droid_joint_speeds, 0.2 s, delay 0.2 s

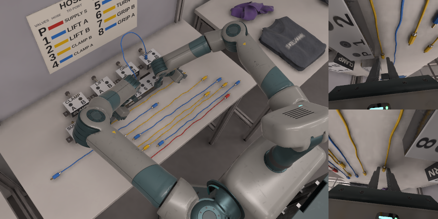R joints 91 21 -120 87 -104 100 -23, 637 -292 862, 0 -67 -74, 100 0 0, 24. L joints 93 13 -121 84 -100 101 -19, 640 227 879, 2 69 -72, -100 0 -3, 24. Torso joints 706. Base. Camera 91 460 2038, 33 -39 -86, -66 -74 9

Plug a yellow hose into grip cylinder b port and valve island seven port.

[0.01, 0.01, 0.01, 0.03, 0.00, 0.00, 0.01, 1.00, 0.01, 0.02, 0.00, 0.05, -0.01, -0.02, 0.00, 1.00, 0.002, 0.000, 0.000, 0.00]
